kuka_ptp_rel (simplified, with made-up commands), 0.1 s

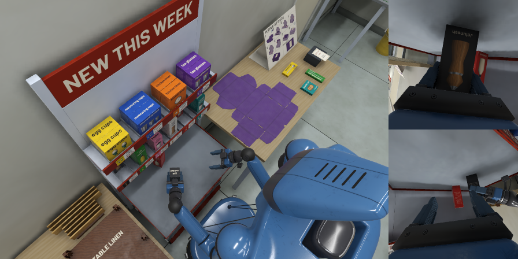R joints 8 -25 143 32 -79 -38, 398 -142 830, 63 44 -64, -57 82 0, 79. L joints -4 -10 110 47 -54 -53, 514 52 758, 64 -63 -44, 71 71 0, 62. Torso joints 538. Base. Camera 191 387 2160, 28 -40 -87, -74 -67 7

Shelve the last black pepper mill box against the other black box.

L: GRIP(56.8)
